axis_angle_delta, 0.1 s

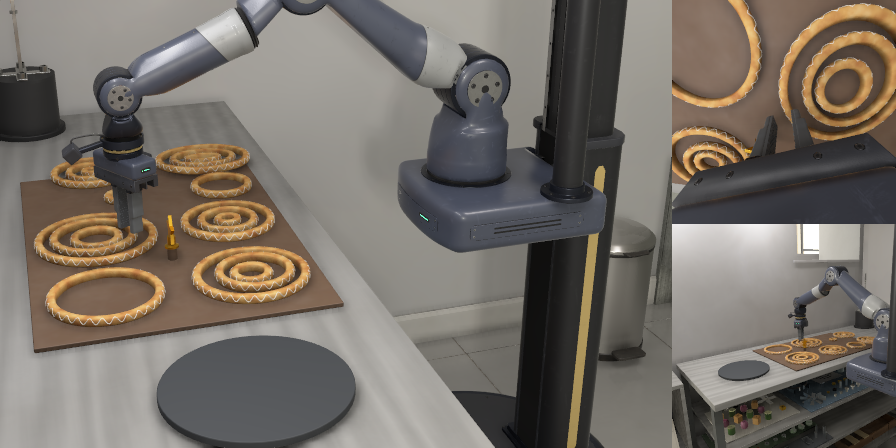R 671 8 73, 0 0 -100, 50 -87 0, 23. Base. Camera 808 1578 725, -28 -88 -39, -95 30 0

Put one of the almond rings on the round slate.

position: 0.1 0.0 -1.7; rotation: 0.00 -0.93 0.37 0.4
base: 0.0 0.0 0.0
